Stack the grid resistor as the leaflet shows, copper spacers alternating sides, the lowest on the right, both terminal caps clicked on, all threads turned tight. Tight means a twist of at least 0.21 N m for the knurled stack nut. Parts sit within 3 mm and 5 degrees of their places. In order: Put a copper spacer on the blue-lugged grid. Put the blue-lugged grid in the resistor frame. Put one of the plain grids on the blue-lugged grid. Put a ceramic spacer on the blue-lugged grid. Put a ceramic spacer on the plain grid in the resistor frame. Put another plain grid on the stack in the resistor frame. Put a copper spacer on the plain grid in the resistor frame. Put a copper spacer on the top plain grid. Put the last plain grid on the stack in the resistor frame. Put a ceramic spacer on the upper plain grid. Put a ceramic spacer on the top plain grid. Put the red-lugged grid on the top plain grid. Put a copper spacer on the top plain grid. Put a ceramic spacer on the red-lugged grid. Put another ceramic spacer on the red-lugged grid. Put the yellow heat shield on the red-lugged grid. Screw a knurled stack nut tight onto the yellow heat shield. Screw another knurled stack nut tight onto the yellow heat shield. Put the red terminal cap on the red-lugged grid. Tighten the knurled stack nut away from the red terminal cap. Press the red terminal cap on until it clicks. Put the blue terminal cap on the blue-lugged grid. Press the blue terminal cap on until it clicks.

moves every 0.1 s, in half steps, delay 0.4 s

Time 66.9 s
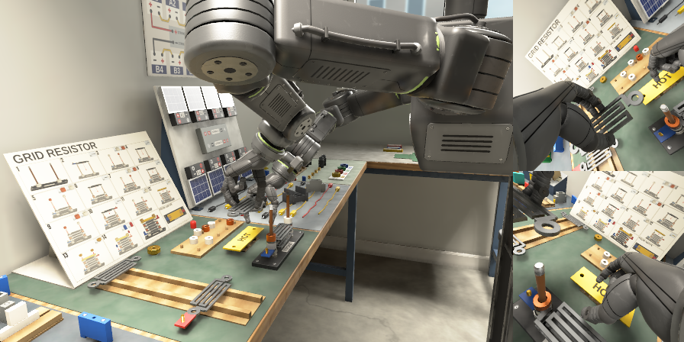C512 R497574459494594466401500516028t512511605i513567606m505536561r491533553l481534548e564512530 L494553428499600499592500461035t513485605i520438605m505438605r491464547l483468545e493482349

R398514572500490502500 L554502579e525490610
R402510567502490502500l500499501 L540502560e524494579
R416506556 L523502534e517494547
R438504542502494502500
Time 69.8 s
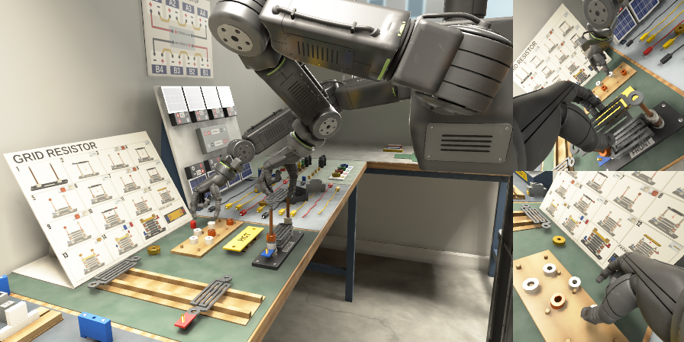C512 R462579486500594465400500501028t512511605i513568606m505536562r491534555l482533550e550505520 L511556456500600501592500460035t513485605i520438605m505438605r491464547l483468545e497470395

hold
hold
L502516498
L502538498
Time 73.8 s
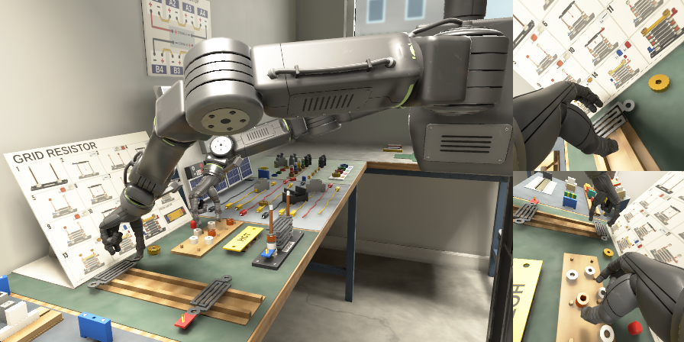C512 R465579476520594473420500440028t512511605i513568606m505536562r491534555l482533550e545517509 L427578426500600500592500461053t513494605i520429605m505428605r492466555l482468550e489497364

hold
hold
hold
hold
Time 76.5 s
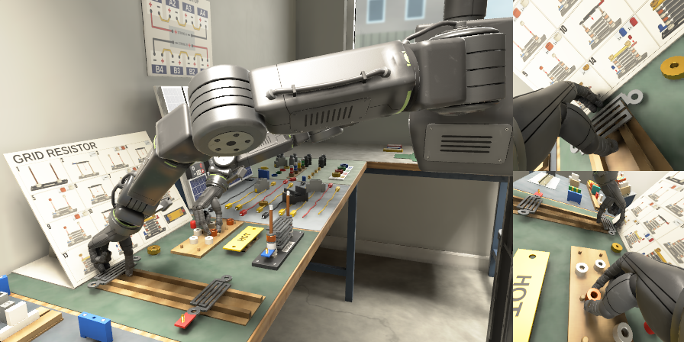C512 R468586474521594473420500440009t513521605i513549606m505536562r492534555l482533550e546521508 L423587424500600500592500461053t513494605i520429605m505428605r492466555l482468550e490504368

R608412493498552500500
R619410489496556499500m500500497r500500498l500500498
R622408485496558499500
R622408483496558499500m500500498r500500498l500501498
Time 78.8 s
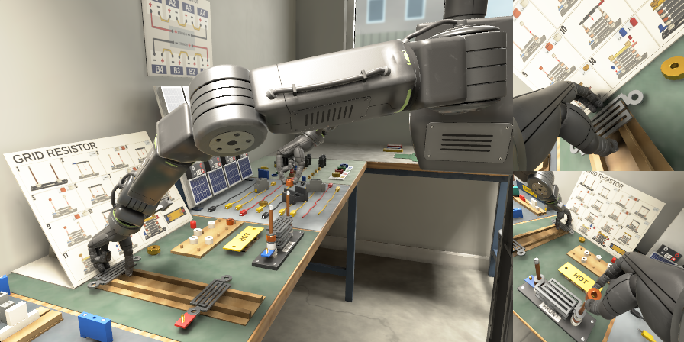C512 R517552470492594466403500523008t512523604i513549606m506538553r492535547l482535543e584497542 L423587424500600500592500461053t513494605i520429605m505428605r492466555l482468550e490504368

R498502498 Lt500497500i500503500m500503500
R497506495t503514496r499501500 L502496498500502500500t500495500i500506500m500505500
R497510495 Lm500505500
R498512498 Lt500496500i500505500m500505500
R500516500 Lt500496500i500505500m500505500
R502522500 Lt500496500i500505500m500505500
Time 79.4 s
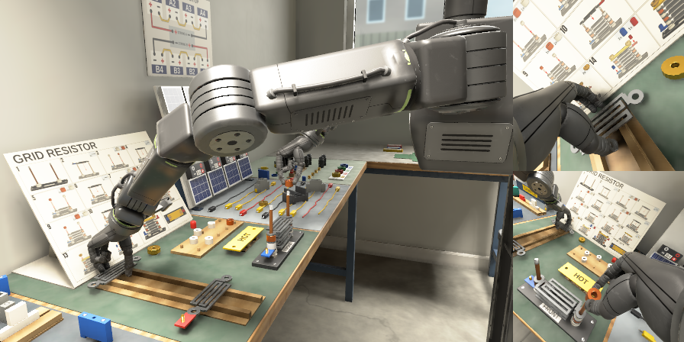C512 R517553470492594466403500523008t512523604i513549606m506538553r492535547l482535543e583497542 L423587424500600500592500461052t513493605i520429605m505429605r492466555l482468550e490504368

R502532498 Lt500496500i500505500m500505500
R502544498 Lt500499500i499500500m500501500
R502562498 Lt501489498i499503499m500504498r500500499l501500499
R500572498 L504496501t501480496i499508498m500508497r500500497l501500498
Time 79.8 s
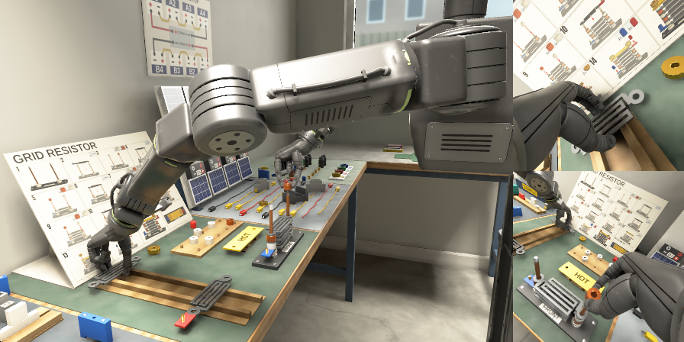C512 R516555469492594466403500523008t514523604i513549606m506538553r491536547l482535543e582498542 L423586424500600500592500460039t513488605i520437605m505436605r492466555l482468550e490504368

R502568498e490536490 L504484499t502475494i499512498m500511497
R502554498 L511470496m499511497l501500498
R502532498 L531458488t502476494i499513497m499513496r500500498l501500498
R502516498 L558450480r500500498e505468431
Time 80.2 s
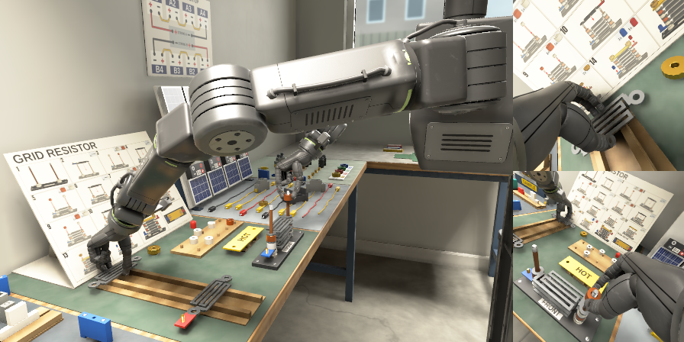C512 R516561469492594466403500523008t514523604i513549606m506538552r491536547l482535543e582502541 L423586424500600500592500460037t513487605i520437605m505438605r492466555l482468550e490504368

L584444471r500500498l500500498e511464410
L602440465e516460405
L611436461500500500500r500500498l500500498
L615436459
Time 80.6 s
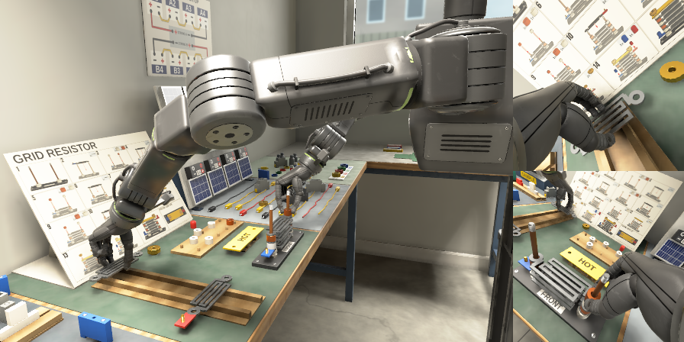C512 R516572469492594466403500523008t514523604i513549606m506538552r491536547l482535543e581507540 L425582424500600500592500460035t513486604i520438605m505438605r492466552l483467547e490501365

L617436460498500500500
L617438460m500511496r500499498l500499499
L617438460e538472426
L615438459
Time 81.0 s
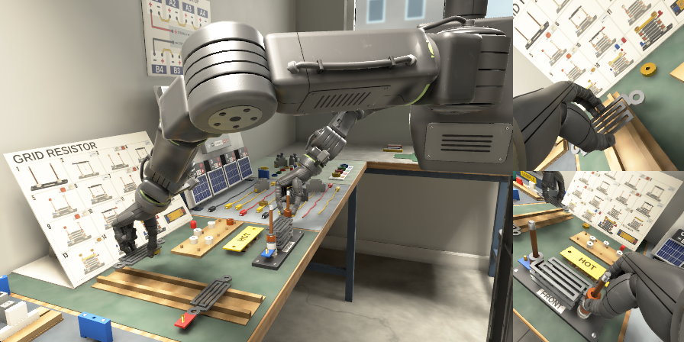C512 R516572469492594466403500523008t514523604i513549606m506538552r491536547l482535543e581508540 L439574419499600500592501460035t513486605i520439605m505439605r492466550l482467545e492495350

L613440461
L606444464
L586454470
L566466478498500500500
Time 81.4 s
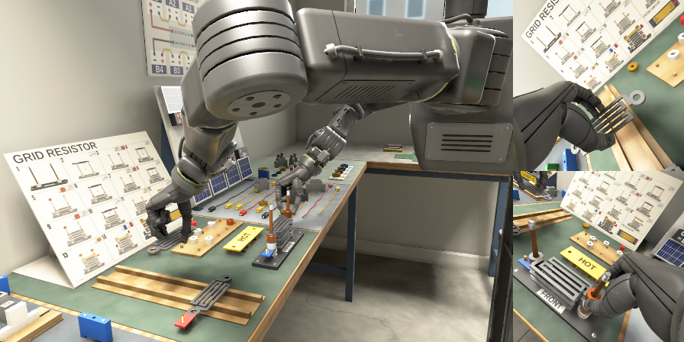C512 R516572469492594466403500523008t514522604i513549606m506538552r491536547l482535543e581508540 L459563411499600499592501460035t513486605i520439605m505439605r492466548l482467544e498490335

L540478486
Rt501514496
hold
hold
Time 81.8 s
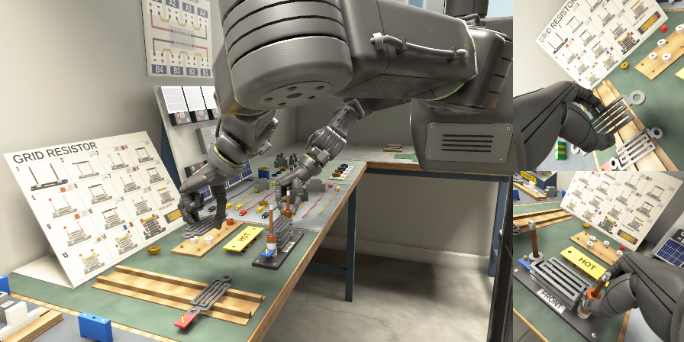C512 R516572469492594466403500523008t513523604i513549606m506538552r491536547l482535543e581508540 L475554405499600500592501460035t513486605i520439605m505439605r492466548l482466544e505488325

hold
Lm499511497r499499499l501501502
hold
Lt501475493l501501502
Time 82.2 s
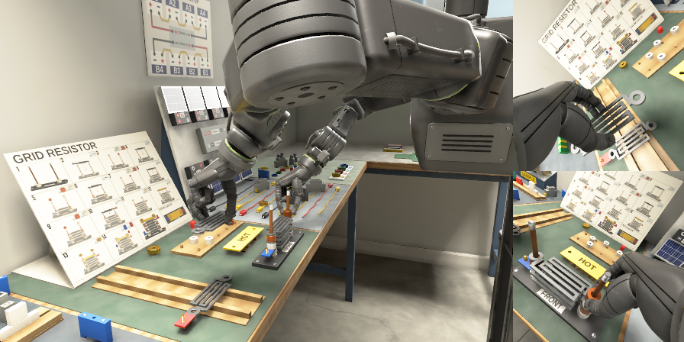C512 R516572469492594466403500523008t513523604i513549606m506538552r491536547l482535543e581508540 L479552404499600499592501461035t513486605i520439605m505439605r492466548l482466544e507488322

hold
hold
Lm500512496
hold
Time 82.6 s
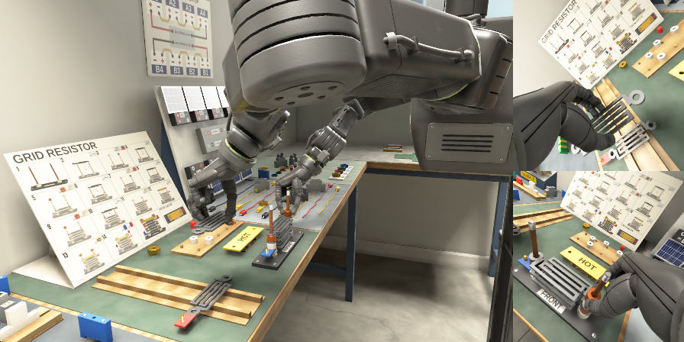C512 R516572469492594466403500523008t513523604i513549606m506538552r491536547l482535543e581508540 L479552404499600499592500460035t513486605i520439605m505439605r491465547l482467545e507488322

hold
hold
hold
hold
L502500500
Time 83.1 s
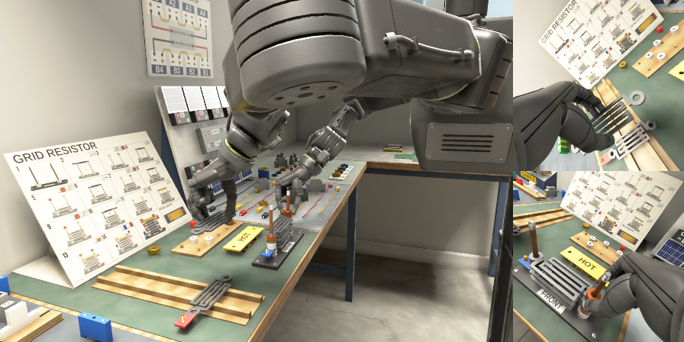C512 R516572469492594466403500523008t513523604i513549606m506538552r491536547l482535543e581508540 L479552404499600499592500460035t512486604i520439605m505438605r491465547l483468546e507488322

hold
hold
L502498500
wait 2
Rt500507499i501492498
R502500500500502500500t500501500i500499500
Rt500499500i500501500
R502498500t500499500i500502500
R503486505t501498500i500502500
R503476513t500498500i499503500
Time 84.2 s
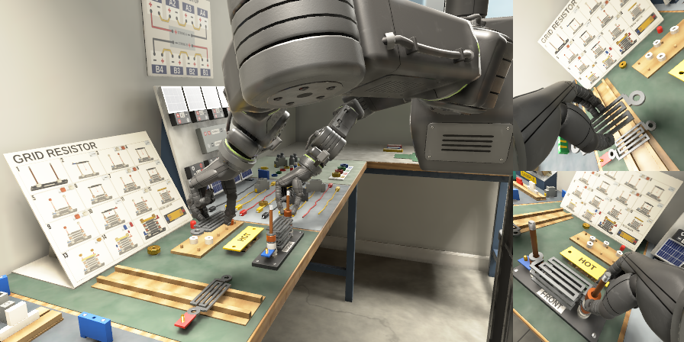C512 R516572469492594466403500523009t513522605i513550606m506538552r491536547l482535543e581508540 L479552404499600499592500460035t512486604i520439605m505438605r491465547l483468546e507488322

R502478537500506500500t500492500i499511499m500499504r500498502l500499503
R496492558500512500500t500488500i500515499r501498503
R483510578500522500500t500491500m500499506r501498504l501499505
R466524581500528500500t500496500m500500505r500500505
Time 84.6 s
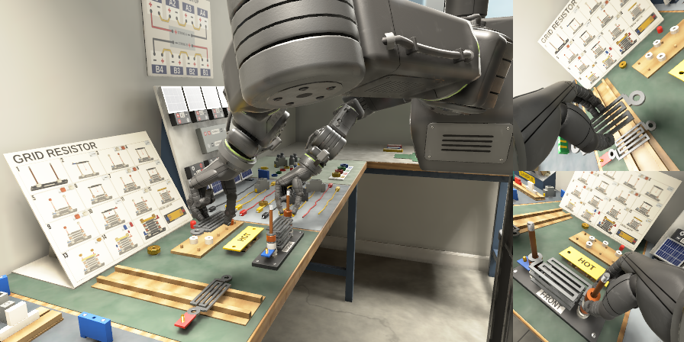C512 R516571469492594466403500523012t513520605i513552606m506538552r491536547l482535543e581508540 L479553404499600499592500460035t512486604i520439605m505438605r491465547l483468546e507488322

R438530550500534500500t500501500m500500505r500500504l500500502e468516487
R413528506500536500500l500500501e419524468
R393522467500536500500r500500502l500500501e384532448
R383518444500534500500e370536429
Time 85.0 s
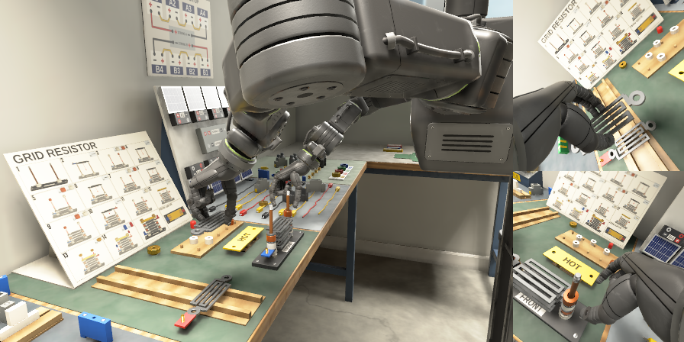C512 R515570479489594467405500531029t513509605i513567605m506536558r492534551l482534547e586505542 L479552404499600499592500460035t512486604i520439605m505438605r491465547l483468546e507488322

R379516433502534502500e371536417
R382514431502534502500
R386514432502532502500l500499501
R393512436500530502500
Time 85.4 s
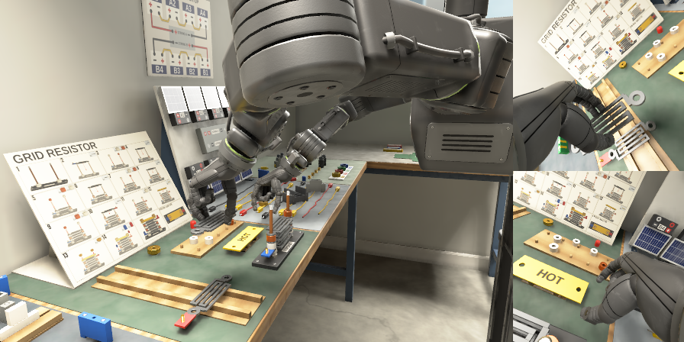C512 R500575481484594469413501549028t513511605i513568605m506536562r492534555l482534549e578508539 L479552404499600498592500460035t512486604i520439605m505438605r491465547l483468546e507488322

R411510446500524502500
R435506459500520502500e444514427
R463504474
hold
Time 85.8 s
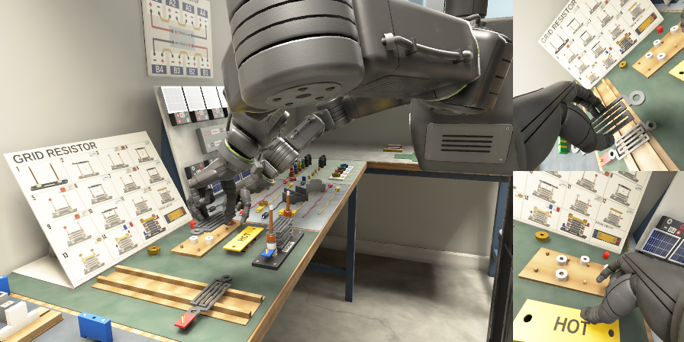C512 R481578471479594473423500564028t513511605i513568605m506536562r492534555l482533550e558514525 L479553404499600499592500460035t512486604i520439605m505438605r491465547l483468546e507488322

hold
hold
R502498500
hold
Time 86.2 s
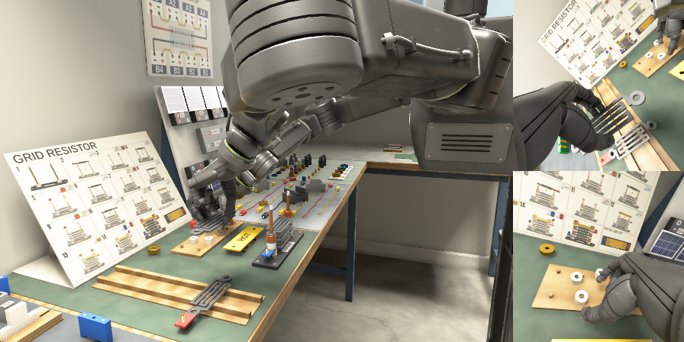C512 R470579465476594475429501571028t513511605i513568605m506536562r492534555l482533550e548517513 L479553404499600499592500460035t512486604i520439605m505438605r491465547l483468546e507488322

hold
hold
R503498503
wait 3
R498510498t500503500i500497500
